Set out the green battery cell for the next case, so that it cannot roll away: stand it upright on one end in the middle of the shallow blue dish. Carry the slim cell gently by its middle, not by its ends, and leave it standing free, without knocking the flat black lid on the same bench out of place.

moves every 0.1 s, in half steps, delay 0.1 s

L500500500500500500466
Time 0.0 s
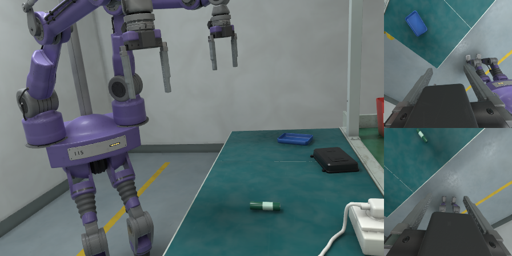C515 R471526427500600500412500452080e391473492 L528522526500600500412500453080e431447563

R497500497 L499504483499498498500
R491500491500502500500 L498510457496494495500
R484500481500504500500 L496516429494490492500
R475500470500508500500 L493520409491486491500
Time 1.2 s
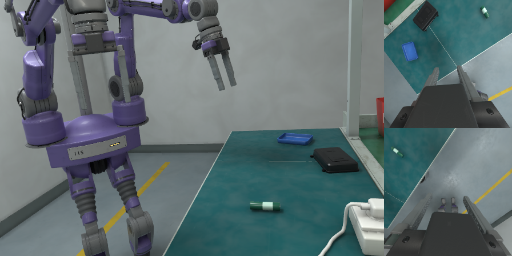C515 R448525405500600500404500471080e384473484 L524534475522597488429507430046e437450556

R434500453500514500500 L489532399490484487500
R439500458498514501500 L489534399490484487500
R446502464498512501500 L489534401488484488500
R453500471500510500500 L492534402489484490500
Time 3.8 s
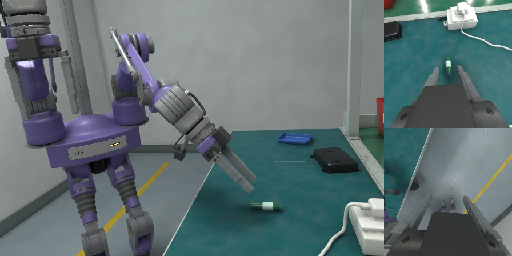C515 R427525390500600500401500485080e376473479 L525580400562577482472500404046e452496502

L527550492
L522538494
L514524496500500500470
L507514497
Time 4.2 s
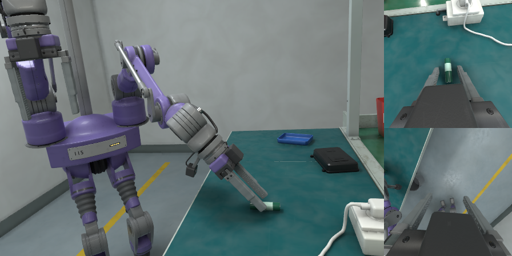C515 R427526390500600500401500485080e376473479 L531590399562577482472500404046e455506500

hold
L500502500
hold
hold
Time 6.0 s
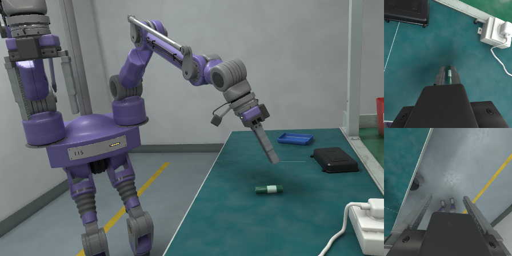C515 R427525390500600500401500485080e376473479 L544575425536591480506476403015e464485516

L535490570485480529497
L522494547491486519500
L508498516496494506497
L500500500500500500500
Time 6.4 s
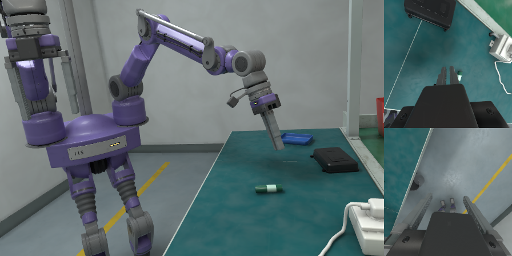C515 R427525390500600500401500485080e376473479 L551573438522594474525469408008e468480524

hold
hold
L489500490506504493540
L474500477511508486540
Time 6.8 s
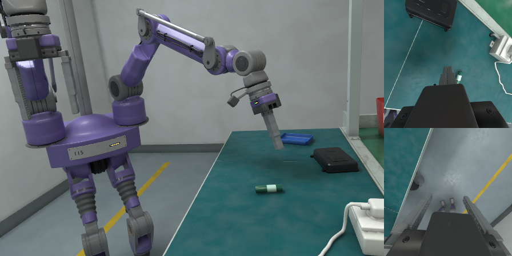C515 R428525390500600500401500485080e376473479 L551573438522594474525469408000e469480524

L460498466515514480540
L454496462520516476534
L452496458520516473500
L452496458520516473500
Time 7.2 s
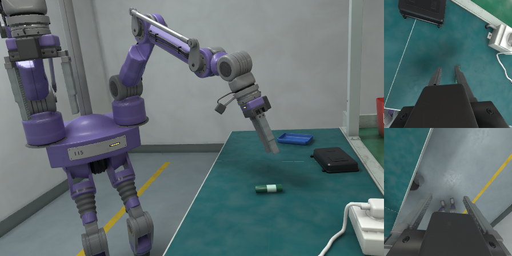C515 R427525390500600500401500485080e376473479 L543573432533593482512477403041e463480520

L452500458520516473500
L455506459521516475500
L468518464519514478500
L484526474514512483500
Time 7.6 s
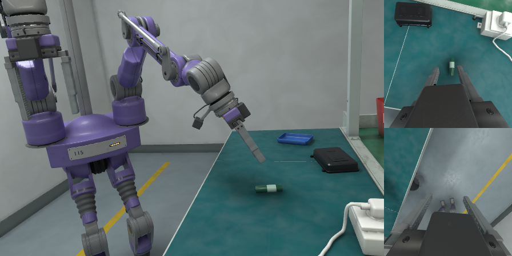C515 R427525390500600500401500485080e376473479 L533573423549587491497491400046e456482513

L494522487509508487500
L500514496506504493500
hold
hold
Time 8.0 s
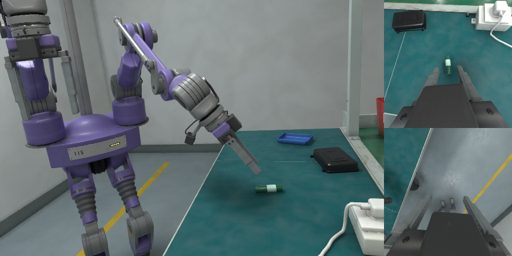C515 R427525390500600500401500485080e376473479 L531577419557582494490500400046e454487509

hold
hold
hold
L513524499
L525546497
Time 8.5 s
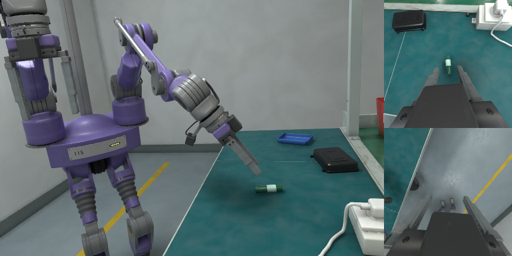C515 R427525390500600500401500485080e376473479 L532578419557582494490500400046e455487509

L530554497
L525550497499502498500
L519538498
L513524499500500500470
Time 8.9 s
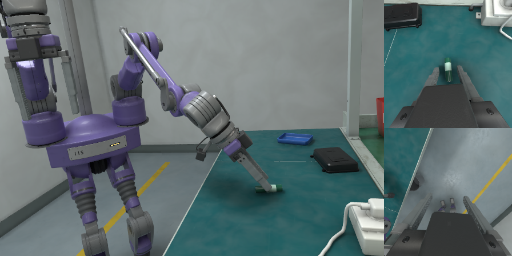C515 R427526390500600500401500485080e376473479 L537589419557582494489500401046e458495506

L506514499
hold
L500502500
hold
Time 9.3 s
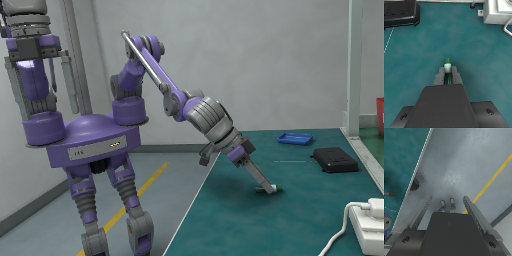C515 R427525390500600500401500485080e376473479 L539592418557582494490500401018e459498505

hold
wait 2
L502488504498500501497
L505472506497498503500
L511460519493492510500
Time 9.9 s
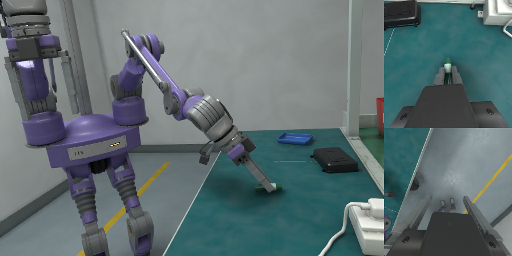C515 R427526390500600500401500485080e376473479 L539590419557582494490499401018e459497506

L518454534491486518500
L524456546484482523500
L529462553481480526500
L531470556482480528500
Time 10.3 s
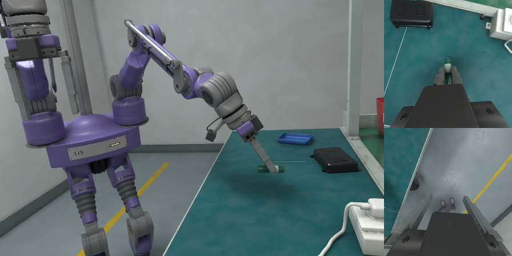C515 R427525390500600500401500485080e376473479 L543581427546588491502489401018e461489512

L531474558482480528500
L532480560481480526500
L532482560481480526500
L533484562482478528500
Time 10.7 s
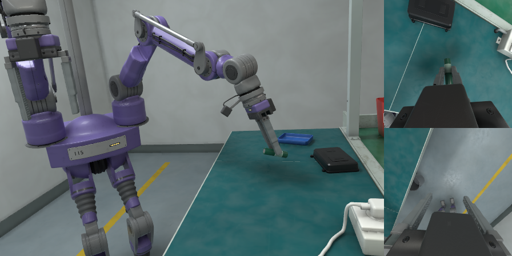C515 R427525390500600500401500485080e376473479 L550576440529594484520478405018e466482521

L533488562484478527500
L533490562484480527500
L533490562482480528500
L533492562482480528500
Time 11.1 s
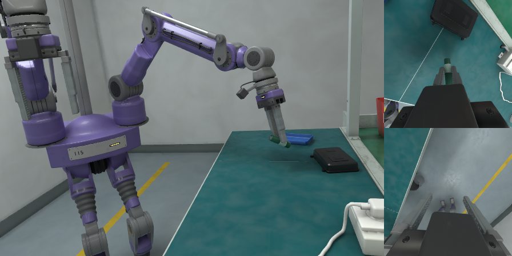C515 R427526390500600500401500485080e376473479 L556573453513596475540472413018e472479529

L533494562481480526500
L533496562481480526500
L534496564482478528500
L534498564482478528500
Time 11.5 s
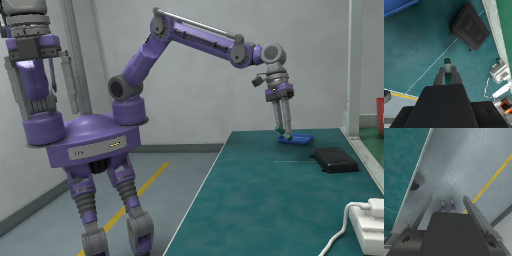C515 R427525390500600500401500485080e376473479 L563572467498593462559470425018e478479536

L533500562482480528500
L533502562482480528500
L533502562481480526500
L533502562481480526500
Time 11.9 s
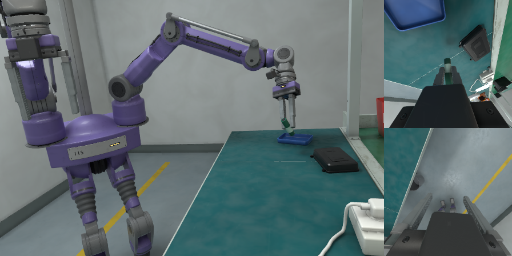C515 R427525390500600500401500485080e376473479 L571572480487585449575475439018e486483544

L533504562482480528500
L534508564482480528500
L533510562484478527500
L532512560484478527500
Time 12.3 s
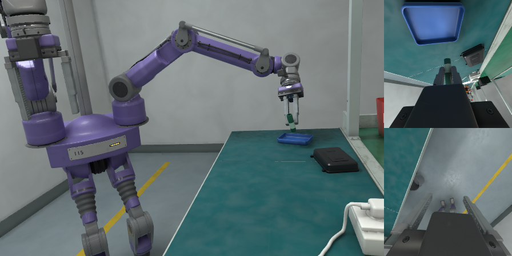C515 R427525390500600500401500485080e376473479 L578573494480573435588484455018e494491552

L531514558481480526500
L527518549484482523500
L519522537487486519500
L512518521492492512500
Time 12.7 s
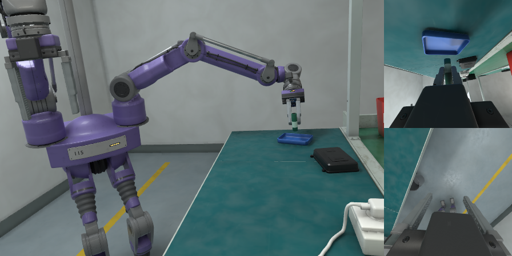C515 R428525390500600500401500485080e376473479 L584576505477561424595497469018e501501561

L506512508496496506500
L501506502
hold
L500500500500498500500
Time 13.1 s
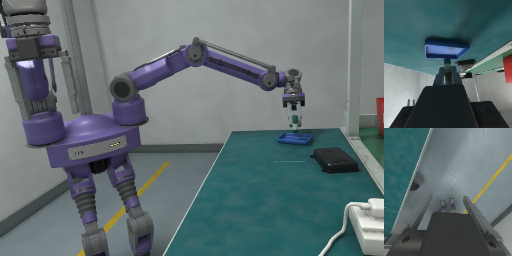C515 R427525390500600500401500485080e376473479 L585579507477558421596500472018e503506563

hold
R500500500
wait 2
L498506501
L498512501
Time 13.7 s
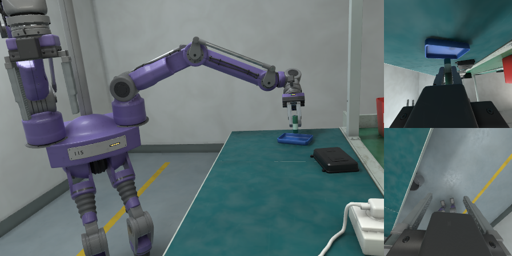C515 R427525390500600500401500485080e376473479 L585579507478558421596500473018e503505563

L499524503
L499534503
L498528501
L498516501
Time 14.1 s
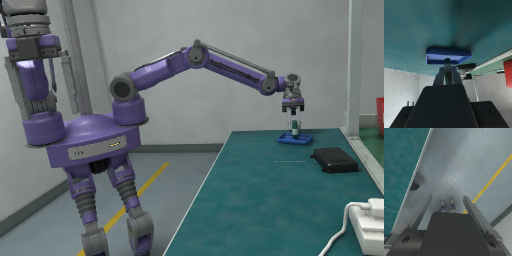C515 R428525390500600500401500485080e376473479 L584584508478557421596500473018e504508563

L500506500
L500504500
hold
hold
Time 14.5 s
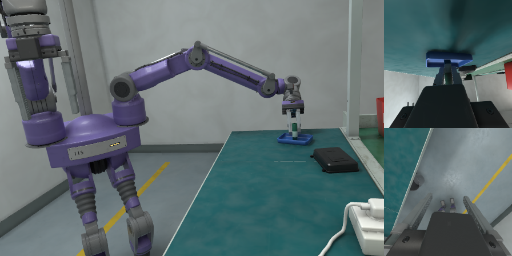C515 R427525390500600500401500485080e376473479 L584586508478557421596500473018e504509563

hold
L500502500500500500518
hold
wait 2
L503494505500500500540
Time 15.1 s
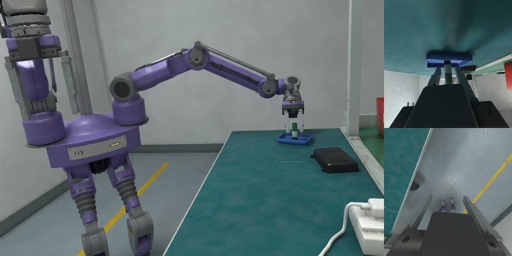C515 R428525390500600500401500485080e376473479 L584586508478557421596500473036e504509563

L505486515500500500540
L508470532500500500530
L512452545
L515438551
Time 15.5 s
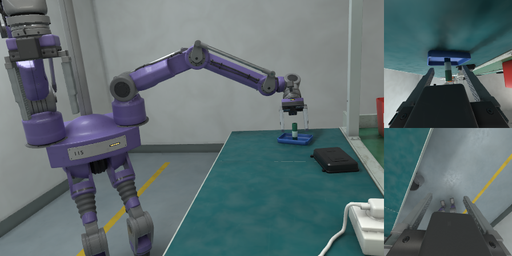C515 R428526390500600500401500485080e376473479 L585583511478557421596500473076e504508565

L514430549
L511436539
L509448529
L506468517
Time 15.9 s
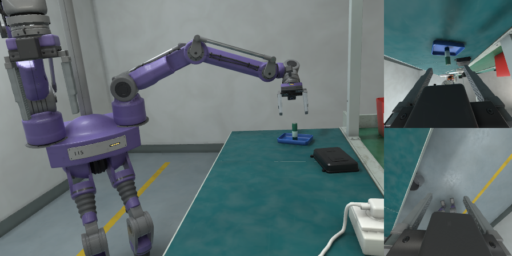C515 R427525390500600500401500485080e376473479 L588569521478558421596500473080e503503569

L503486507
hold
hold
hold
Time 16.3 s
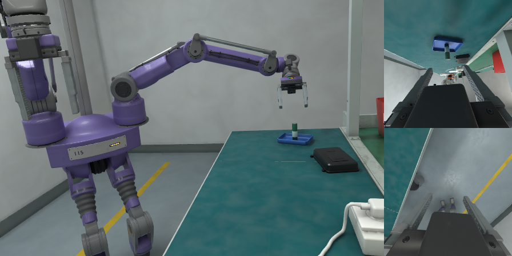C515 R428525390500600500401500485080e376473479 L589564524478557421596500473080e503502571

hold
hold
hold
hold
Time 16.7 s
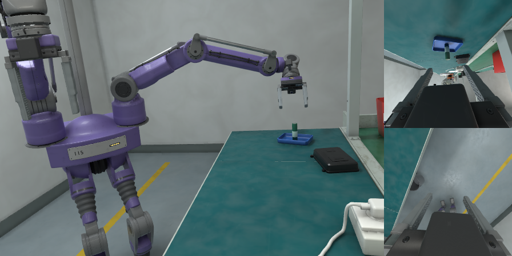C515 R427525390500600500401500485080e376473479 L589564524478557421596500473080e503502571

hold
hold
hold
hold
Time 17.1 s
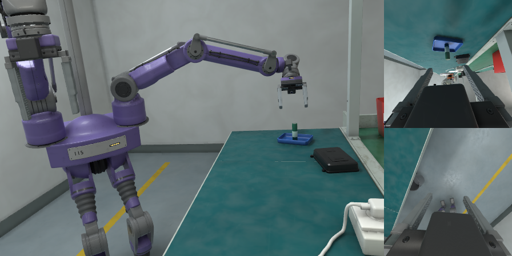C515 R427525390500600500401500485080e376473479 L589564524478557421596500473080e503502571

done
